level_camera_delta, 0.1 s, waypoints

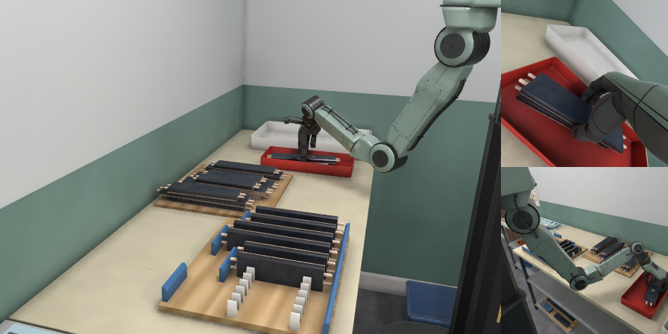R 230 585 1841, 0 100 1, 9 -1 100, 60, tips 20 16 149, 31 95 150, 8 95 150, -13 52 67. Base. Camera 1443, 1 33 94, 100 -2 0

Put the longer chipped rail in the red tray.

R500499500500500500518t500492500i500508500m500513500r500496510 B500500500
